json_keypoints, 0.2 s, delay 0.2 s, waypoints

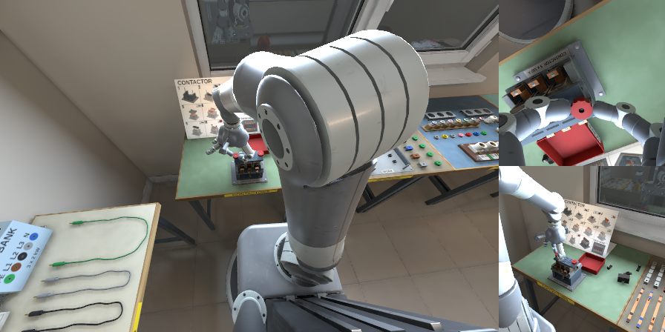R 451 185 130, -1 1 -100, 46 89 0, 25, tips 0 -25 158, 30 117 164, 0 23 160, -30 121 160. Base. Head -3 56. Camera 11 153 701, 56 -3 -83, -6 -100 0
{"arm": {"points": [451.4, 184.2, 250.2, 440.3, 165.0, 130.1, 460.9, 205.0, 130.2], "thumb": [0.0, -25.2, 157.6], "index": [30.3, 117.2, 163.6], "middle": [0.0, 23.2, 160.1], "ring": [-30.3, 120.6, 160.5]}, "base": [0.0, 0.0, 0.000], "head": [-0.060, 0.974]}

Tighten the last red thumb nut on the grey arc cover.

{"arm": {"points": [452.1, 185.4, 250.7, 458.7, 164.0, 130.6, 443.4, 206.8, 130.8], "thumb": [0.0, -25.0, 157.7], "index": [30.3, 124.3, 156.9], "middle": [0.0, 22.5, 160.0], "ring": [-30.3, 124.4, 157.1]}}
